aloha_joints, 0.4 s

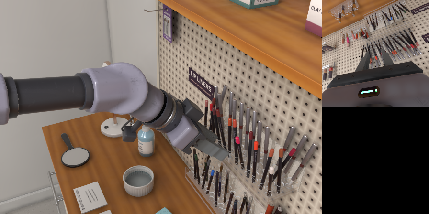R joints -53 11 92 -24 38 15, 425 458 99, 54 48 -70, -62 78 6, 40. Torso joints 254. Camera 509 -97 559, -29 78 -55, 94 34 -1
[-0.918, 0.200, 1.600, -0.423, 0.655, 0.268, 0.37, 0.254]

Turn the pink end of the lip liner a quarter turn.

[-0.824, 0.098, 1.726, -0.073, 0.612, -0.176, 0.37, 0.254]
